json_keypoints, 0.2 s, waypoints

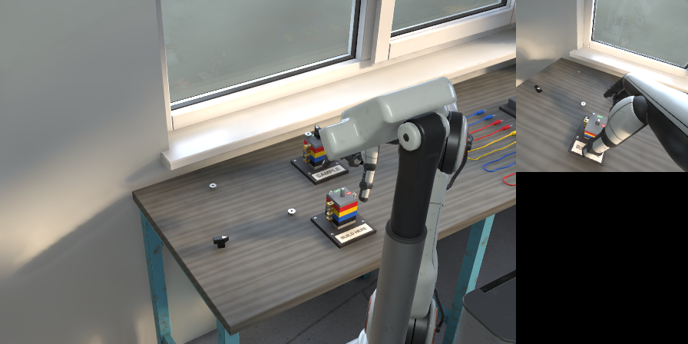R 518 -212 153, 1 39 -92, 100 1 2, 93, tips 21 -12 176, 21 144 178, 9 62 106, -14 57 94, -31 55 85. Base. Camera -514 642 1128, 70 -41 -59, -50 -86 0
{"arm": {"points": [516.4, -259.3, 263.3, 461.4, -212.9, 151.8, 574.4, -212.0, 153.8], "thumb": [21.1, -11.5, 176.2], "index": [21.0, 143.6, 177.6], "middle": [8.7, 62.1, 105.5], "ring": [-14.2, 56.7, 93.7], "little": [-30.6, 55.1, 84.9]}, "base": [0.0, 0.0, 0.000]}

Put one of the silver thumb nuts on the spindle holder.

{"arm": {"points": [516.3, -259.1, 263.0, 458.9, -212.7, 151.5, 576.7, -211.7, 153.5], "thumb": [21.7, -15.8, 175.5], "index": [21.6, 148.6, 176.1], "middle": [8.7, 61.8, 105.2], "ring": [-14.3, 57.3, 93.2], "little": [-30.3, 55.1, 85.0]}, "base": [0.0, 0.1, 0.000]}
